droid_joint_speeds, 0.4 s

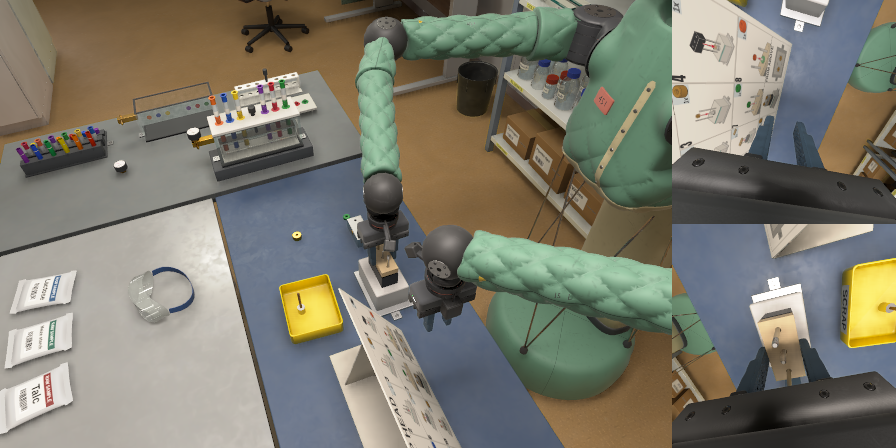R joints 93 19 -102 95 92 -78 -19, 769 84 935, 0 2 -100, 100 7 0, 42. L joints 118 56 -122 108 101 -77 -39, 748 348 1039, 0 0 -100, -100 -7 0, 29. Torso joints 673. Camera 1017 800 1863, -13 -67 -73, -96 26 -6

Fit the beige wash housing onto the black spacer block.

[-0.01, 0.00, 0.00, -0.01, -0.01, 0.00, 0.00, 0.71, 0.00, 0.00, 0.00, 0.00, 0.00, 0.00, 0.00, 0.74, 0.000]
